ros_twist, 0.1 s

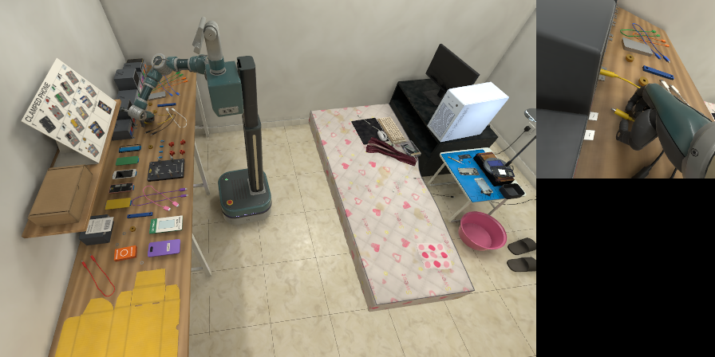R 575 -254 -2, 21 -8 -98, -38 -93 -1, 9, tips 17 30 106, 18 64 108, 6 43 74, -10 40 66, -21 39 60. Base. Camera 63 1322 1305, -11 -59 -80, -98 20 -1

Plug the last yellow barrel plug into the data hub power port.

twist: {linear: {x: 0.000, y: 0.001, z: -0.006}, angular: {x: 0.00, y: 0.00, z: 0.00}}
gripper: {position: 0.008}
thumb: {thumb_x: 0.001, thumb_y: 0.012, thumb_z: 0.000}
index: {index_x: 0.000, index_y: 0.000, index_z: 0.000}
middle: {middle_x: 0.000, middle_y: 0.000, middle_z: 0.000}
ring: {ring_x: 0.000, ring_y: 0.000, ring_z: 0.000}
little: {little_x: 0.000, little_y: 0.000, little_z: 0.000}
cmd_vel: {linear: {x: 0.000, y: 0.000}, angular: {z: 0.00}}
